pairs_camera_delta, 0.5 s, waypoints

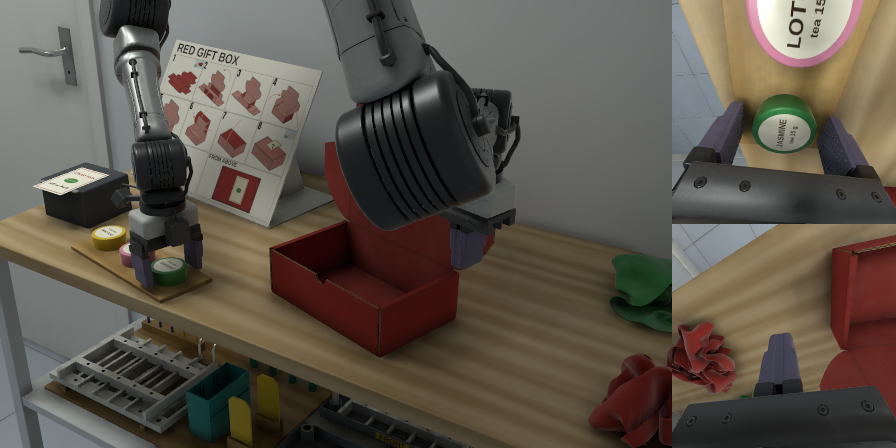R 162 38 995, 0 91 41, -66 -31 69, 0. L -264 69 1274, 0 91 42, 75 -28 60, 78. Base. Camera 1472, 0 -91 -42

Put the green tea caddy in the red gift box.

R: position x=+0 y=+0 z=+0 grip=+1 | L: position x=+0 y=-1 z=+0 grip=-26
